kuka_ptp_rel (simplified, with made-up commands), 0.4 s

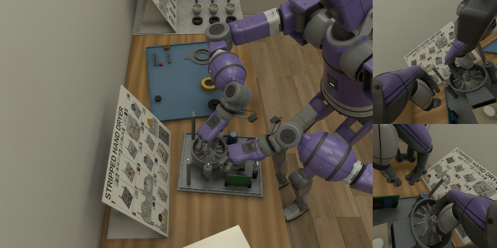R joints 104 25 -85 103 39 -79 72, 556 6 89, 4 -2 -100, 99 15 4, 14, tips 15 33 124, 24 63 125, 6 61 124, -10 42 56. L joints 93 55 -71 122 37 -59 53, 548 121 133, 24 -9 -97, -91 33 -26, 12, tips 15 -33 124, 23 -60 125, 6 -60 126, -10 -40 66. Torso joints 393. Base. Camera 905 560 1027, -27 -57 -78, -90 44 -1

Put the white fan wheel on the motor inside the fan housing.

R: GRIP(26.0)
R: SET_thumb({thumb_x 0.0, thumb_y -5.0, thumb_z 0.6})
R: SET_index({index_x -1.0, index_y 2.2, index_z -0.1})
R: SET_middle({middle_x -0.2, middle_y 7.7, middle_z 0.5})
R: SET_ring({ring_x 0.0, ring_y -1.2, ring_z 8.8})
L: GRIP(11.8)
